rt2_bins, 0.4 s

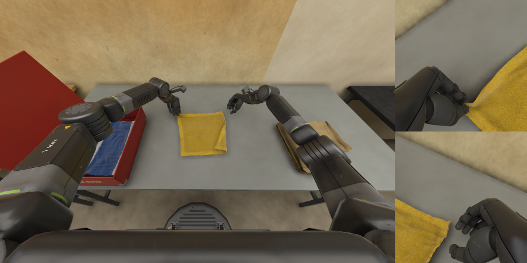R 641 -191 66, -10 42 -90, 98 20 -1, 26, tips 15 26 124, 21 67 125, 4 67 125, -13 68 121, -28 70 109. L 632 115 42, -28 -16 -95, -96 10 27, 0, tips 15 -43 124, 21 -51 126, 4 -49 126, -13 -47 122, -28 -49 109. Base. Head 0 52. Camera 81 0 599, 60 0 -80, 0 -100 0

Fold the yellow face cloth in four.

0 121 127 138 119 123 138 185 128 128 128 128 128 128 128 128 128 128 128 128 128 128 128 128 128 128 128 128 128 255 128 128 128 128 128 128 128 128 128 128 128 128 128 128 128 128 128 128 128 128
